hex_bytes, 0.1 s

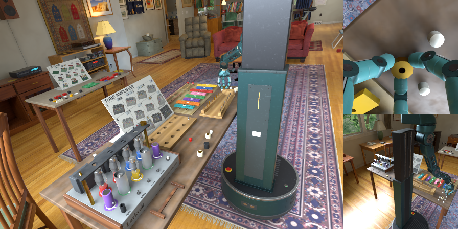R 354 611 1602, 0 100 0, -12 0 -99, 23, tips 0 -18 152, 17 10 153, -18 11 153. Base. Camera 627, -6 45 89, 99 12 0

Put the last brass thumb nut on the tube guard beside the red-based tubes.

8037EF7BF800800800F648008277E97C77E37DE82B7E47DE800800800
